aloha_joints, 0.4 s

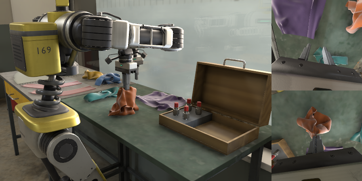R joints 84 5 -96 98 -97 84 94, 348 56 883, 0 0 -100, 0 100 0, 2. L joints 88 39 -100 89 88 -78 -44, 489 191 878, 0 0 -100, -100 7 0, 40. Torso joints 405. Base. Camera -343 -896 1207, 59 76 -28, 78 -62 -1
[1.531, 0.682, -1.746, 1.551, 1.544, -1.368, -0.766, 0.37, 1.459, 0.093, -1.680, 1.714, -1.696, 1.473, 1.633, 0.02, 0.405, 0.000, 0.000, 0.000]

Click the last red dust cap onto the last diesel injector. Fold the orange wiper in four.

[1.531, 0.683, -1.746, 1.551, 1.544, -1.368, -0.766, 0.37, 1.392, 0.071, -1.733, 1.597, -1.754, 1.407, 1.563, 0.00, 0.405, 0.000, 0.000, 0.000]
